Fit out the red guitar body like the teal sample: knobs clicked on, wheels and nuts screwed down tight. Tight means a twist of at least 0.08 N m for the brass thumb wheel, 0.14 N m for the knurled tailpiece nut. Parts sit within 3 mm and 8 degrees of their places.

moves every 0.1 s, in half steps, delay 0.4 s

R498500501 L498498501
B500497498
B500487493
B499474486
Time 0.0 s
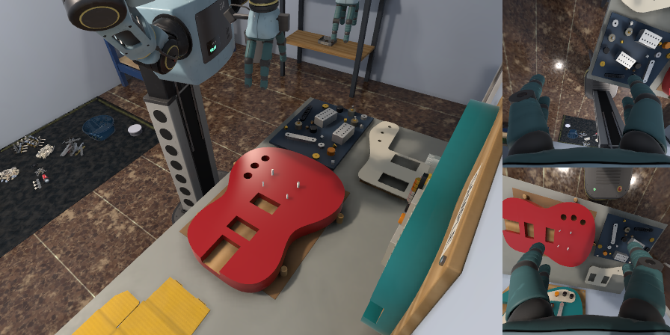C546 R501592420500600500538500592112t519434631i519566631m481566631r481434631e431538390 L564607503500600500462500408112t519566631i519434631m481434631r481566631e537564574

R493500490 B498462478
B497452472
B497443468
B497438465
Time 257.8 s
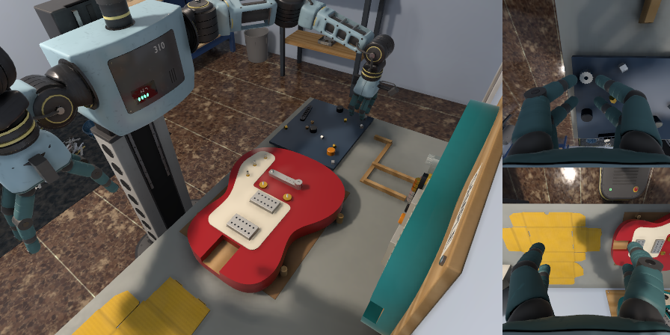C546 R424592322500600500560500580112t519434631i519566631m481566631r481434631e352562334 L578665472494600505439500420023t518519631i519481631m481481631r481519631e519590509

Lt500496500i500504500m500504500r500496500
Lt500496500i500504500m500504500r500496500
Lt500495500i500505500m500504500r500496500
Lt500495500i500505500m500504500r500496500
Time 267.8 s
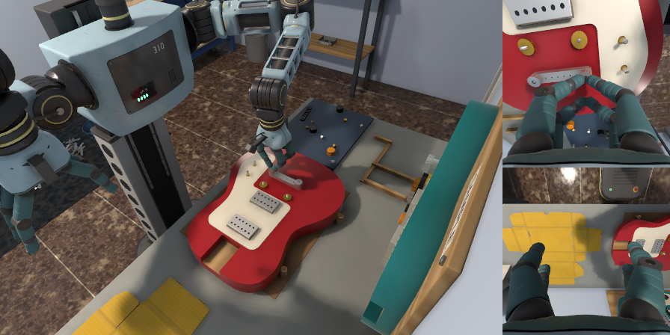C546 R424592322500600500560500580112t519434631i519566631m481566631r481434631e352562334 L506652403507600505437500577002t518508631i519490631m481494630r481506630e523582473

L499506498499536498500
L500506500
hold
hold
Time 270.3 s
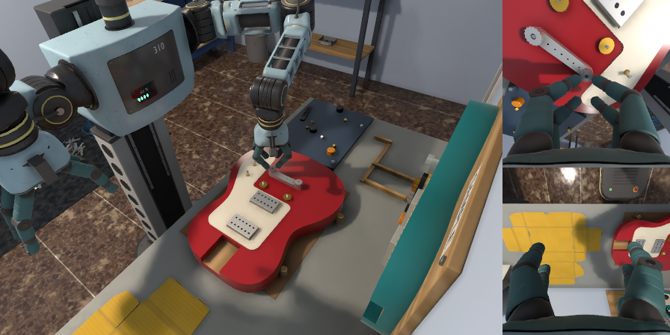C546 R424592322500600500560500580112t519434631i519566631m481566631r481434631e352562334 L502651405499600509401500487014t518515631i519485631m481485631r481515631e523582473

L490500482500350500500
L494498481500352500500
L499498481500352500500
L503498481499350498500
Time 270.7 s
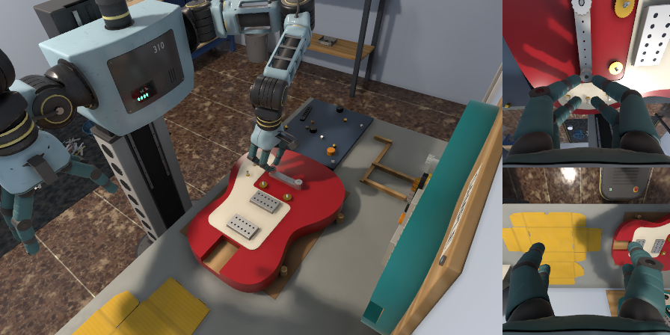C546 R424592322500600500560500580112t519434631i519566631m481566631r481434631e352562334 L499652403493600505451500413014t518515631i519485631m481485631r481515631e523582473

L508500484499350498500
L511500485497350499500e499492498
L516500487498350501500e499490498
L518498490498350501500e498488496
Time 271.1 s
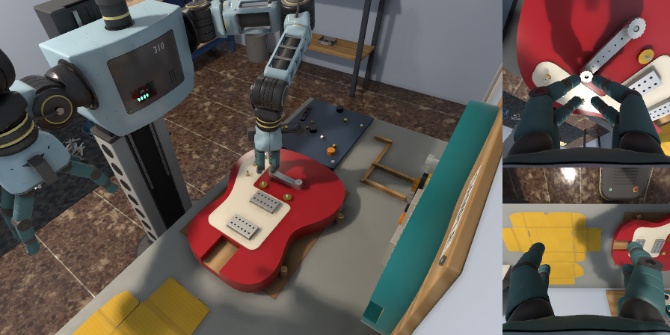C546 R424592322500600500560500580112t519434631i519566631m481566631r481434631e352562334 L498652400492600499520501402014t518515631i519485631m481485631r481515631e523582473

L520500496500350500500e498490496
L522498500500354500500e498492494
L519498503500374500500e498494496
L515498505497400499500e498496496
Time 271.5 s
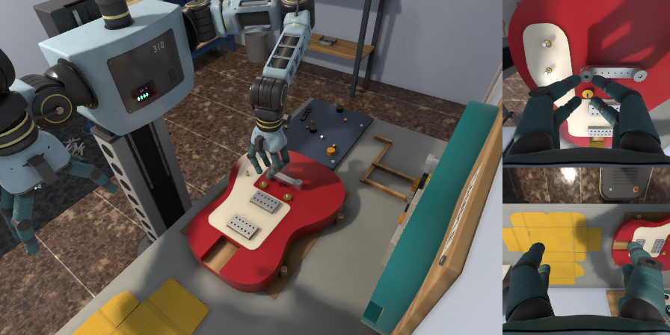C546 R424592322500600500560500580112t519434631i519566631m481566631r481434631e352562334 L500652397496600493585500448014t518515631i519485631m481485631r481515631e523581473

L509500505497436499500e498498496
Le499500498
hold
L501498502500496500500
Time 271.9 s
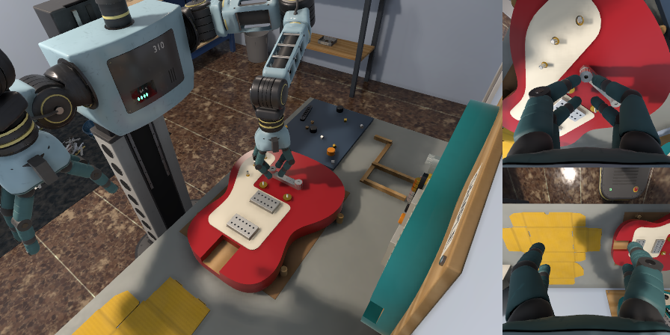C546 R424592322500600500560500580112t519434631i519566631m481566631r481434631e352562334 L504651396503600492596500527014t518515631i519485631m481485631r481515631e523579472

hold
hold
L499502503t500495500i500505500m500504500r500496500
L499506503
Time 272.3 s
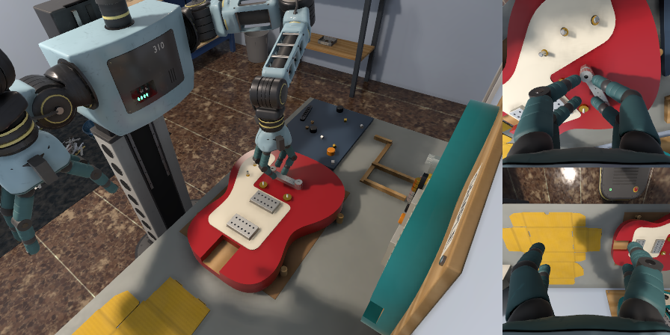C546 R424592322500600500560500580112t519434631i519566631m481566631r481434631e352562334 L504652396504600492591500541014t518515631i519485631m481485631r481515631e523579472

L499508503t500495500i500505500m500504500r500496500
L499508503500504500500t500495500i500505500m500504500r500496500
L496506502500524500500t500495500i500505500m500504500r500496500
L492508501500550500500t500494500i500505500m500504500r500496500
L487508501500586500500i500506499m500504500r500495500
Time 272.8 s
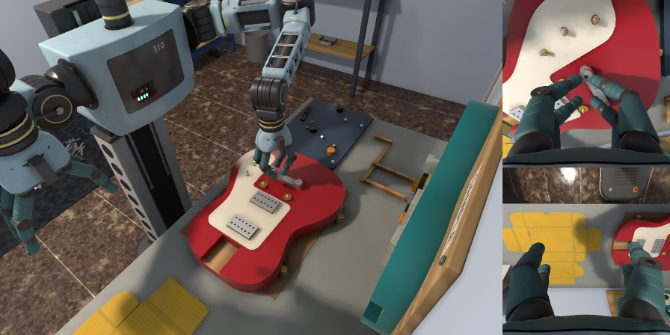C546 R424592322500600500560500580112t519434631i519566631m481566631r481434631e352562334 L504652396504600492591500541008t518512631i519488631m481487631r481513631e523579472

L482510503500616500500t500498499i500503499m500502500r500498500
L478510505501636502500t500494497i500509496m500506497r500494497
L478510509501646502500t500489494i500516492m500513493r500487493e501506502
L479508513501650502500t500485493i500521489m500518490r500483490
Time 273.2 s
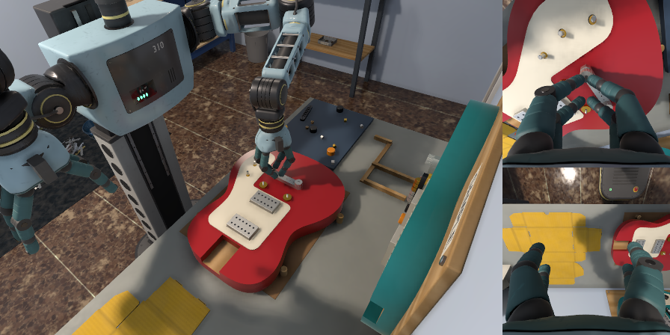C546 R423592322500600500560500580112t519434631i519566631m481566631r481434631e352562334 L504652396503600492595499532002t518509632i519491632m481492631r481508631e523579472

L482508518498652501500
L485508521498652501500m500516491
L488508524499652503500
L493508525501650502500
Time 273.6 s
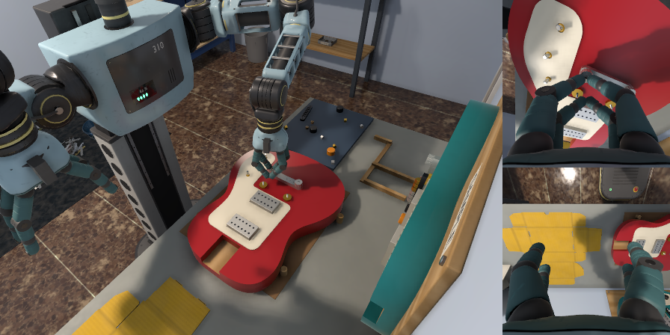C546 R423592322500600500560500580112t519434631i519566631m481566631r481434631e352562334 L500652396497600493590500457002t518509631i519491631m481494630r481505630e523580472

L497508525501650502500
L502508525501650502500e500502500
L508508525501652502500
L512508523501652502500
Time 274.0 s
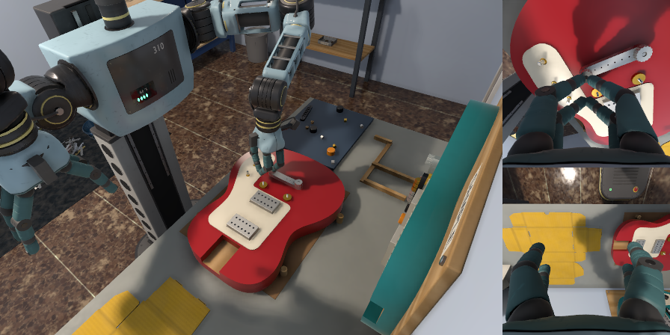C546 R423592322500600500560500580112t519434631i519566631m481566631r481434631e352562334 L498652399493600497540500408002t518509631i519491631m481494630r481505630e523582473

L515508520501652502500
L518508516503652501500
L521508513503652501500e500502494
L523508508503652501500e500500494
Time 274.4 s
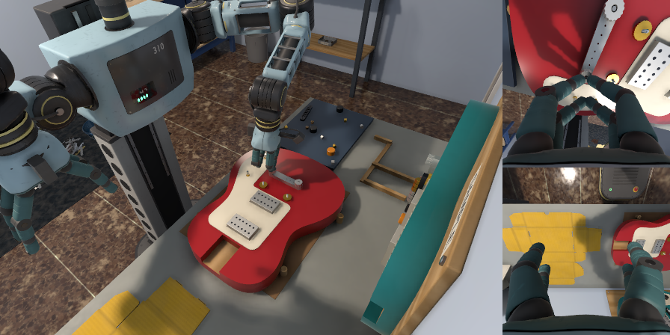C546 R423592322500600500560500580112t519434631i519566631m481566631r481434631e353562334 L498652403493600504451500413002t518509631i519491631m481494630r481505630e523582473

L523508503503650501500e500498494
L522508500502650499500e499496498
L521508493502650499500
L518508490502652499500
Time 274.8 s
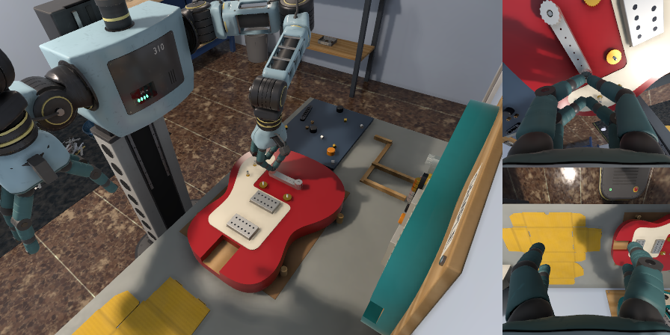C546 R423592322500600500560500580112t519434631i519566631m481566631r481434631e352562334 L501652405499600508403500477002t518509631i519491631m481494630r481505630e523582472

L516508487502652499500
L513508484502652499500
L508508482502648499500
L504508483502628499500
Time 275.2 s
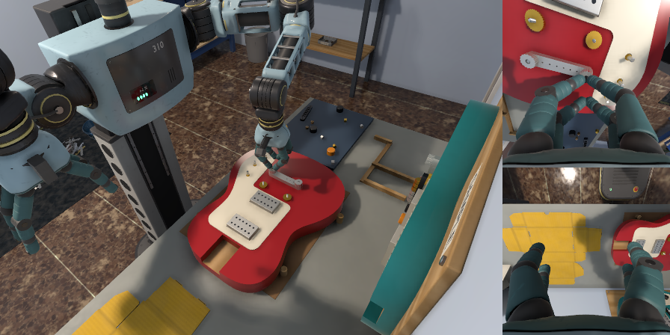C546 R423592322500600500560500580112t519434631i519566631m481566631r481434631e352562334 L504652404504600507411501547002t518509631i519491631m481494630r481505630e523581472

L501508487502602499500
L500508494499566498500e500496500
hold
L500508500499514498500
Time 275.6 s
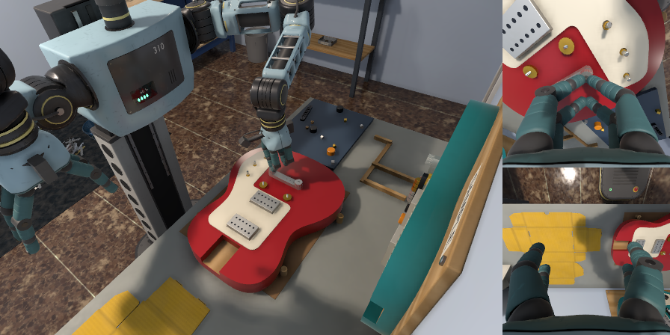C546 R424592322500600500560500580112t519434631i519566631m481566631r481434631e353562334 L507652402508600502474500597002t518509631i519491631m481494630r481505630e523582473

hold
hold
hold
L501504502t501487494i500519491m500514493r500486493
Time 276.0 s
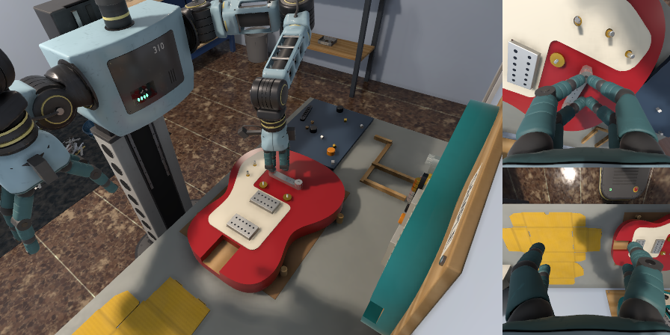C546 R423592322500600500560500580112t519434631i519566631m481566631r481434631e352562334 L507652400508600498519500598002t518509631i519491631m481494630r481505630e523581473

L501502502t501495497i500509495m500505497r500496497
L501498502t501503499i500498499m500495500r500506500
L499496503500496500500t501506500i500494500m500491501r500509501
L500496506500478500500t500507500i500493500r500508501
L498496512500452500500t500504500
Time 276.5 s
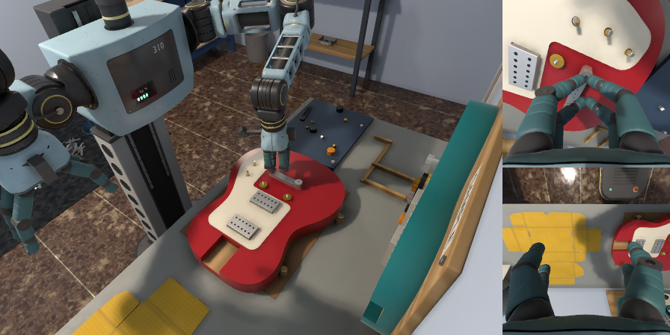C546 R424592322500600500560500580112t519434631i519566631m481566631r481434631e352562334 L507652400508600498520500598002t518509631i519491631m481494630r481506630e523581472

L498498516499414498500i500498500
L496498521499384498500
L494500522500364500500
L490500522500354500500
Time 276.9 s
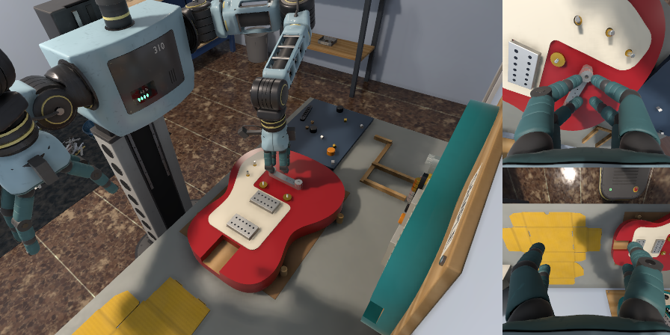C546 R424592322500600500560500580112t519434631i519566631m481566631r481434631e352562334 L507652400508600499511500599014t519515631i519485631m481486631r481514631e523581472

L486500519500352500500e500498500
L483500516500350500500
L481498512500350500500
L480500508500350500500
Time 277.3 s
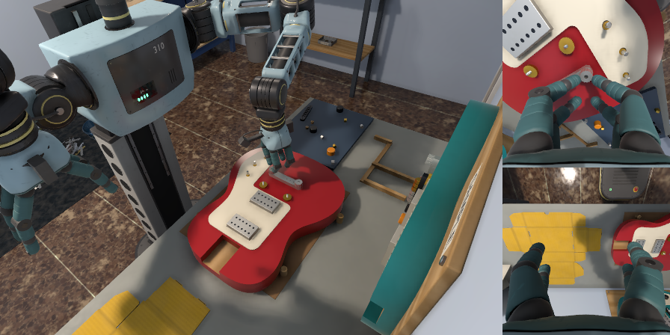C546 R424592322500600500560500580112t519434631i519566631m481566631r481434631e352562334 L506652403508600504455500589014t519515631i519485631m481485631r481515631e523581472

L478500505500350500500
L478500500500350500500
L479500496500350500500e500496500
L481498491500350500500
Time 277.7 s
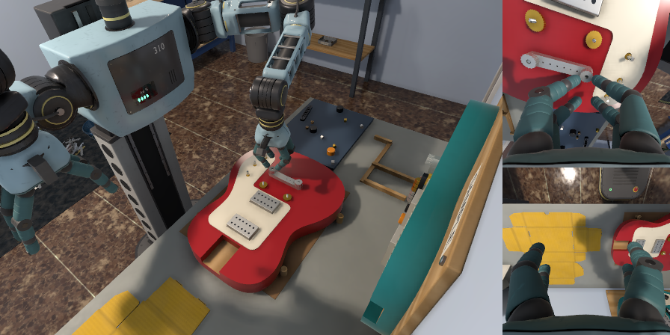C546 R424592322500600500560500580112t519434631i519566631m481566631r481434631e352562334 L503652405502600509402500518014t519515631i519485631m481485631r481515631e523582472

L482498488500352500500
L486500486500352500500
L490500482500352500500
L495500483500350500500
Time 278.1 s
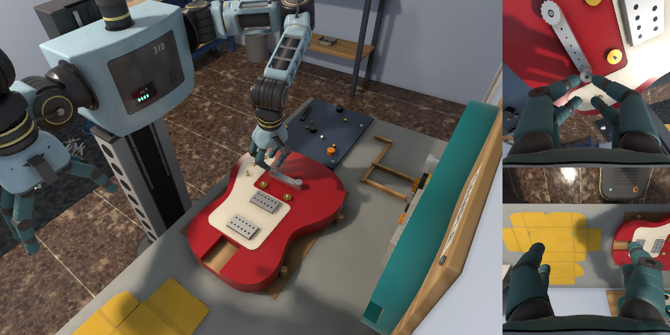C546 R424592322500600500560500580112t519434631i519566631m481566631r481434631e352562334 L500652404496600508414500449014t519515631i519485631m481485631r481515631e523582473

L500500480500350500500
L503500481499350498500e498490496
L508500482499350498500
L511498485499350498500
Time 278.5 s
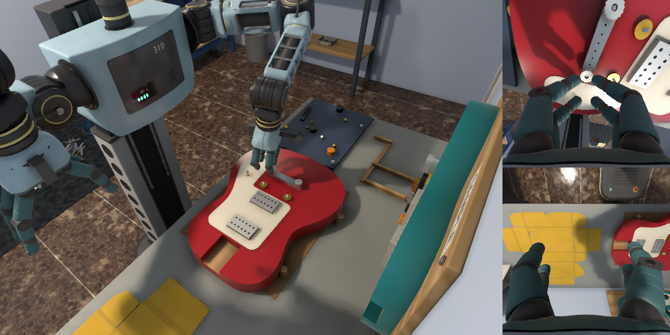C546 R424592322500600500560500580112t519434631i519566631m481566631r481434631e352562334 L498652401491600501489500401014t519515631i519485631m481485631r481515631e523582473

L514498488498350501500
L518498490498350501500
L520500496498350501500e498490496
L522500500500354500500e498490494
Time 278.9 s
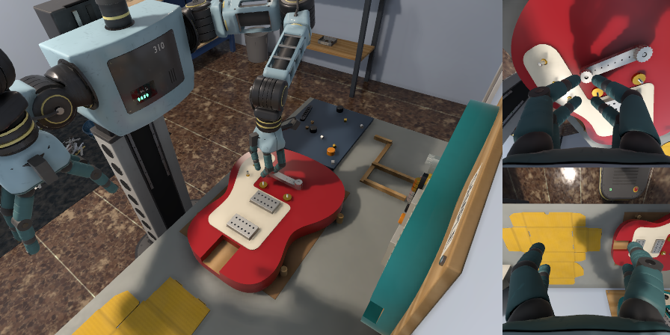C546 R424592322500600500560500580112t519434631i519566631m481566631r481434631e352562334 L499652398494600495557500418014t519515631i519485631m481485631r481515631e523581472

L519500503500374500500e498490494
L515498505500400500500e498494494
L509498505500436500500e498496496
Le499496498
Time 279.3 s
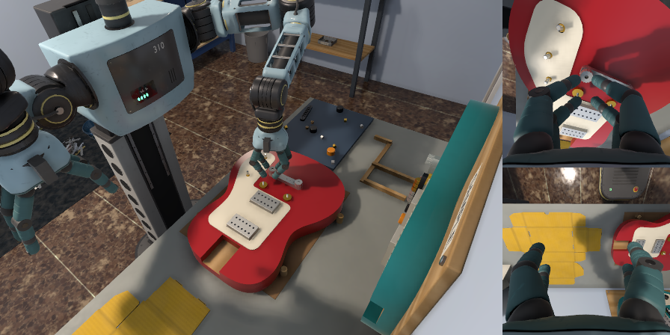C546 R424592322500600500560500580112t519434631i519566631m481566631r481434631e352562334 L502652396500600492600500496014t519515631i519485631m481485631r481515631e523579472

hold
hold
hold
hold
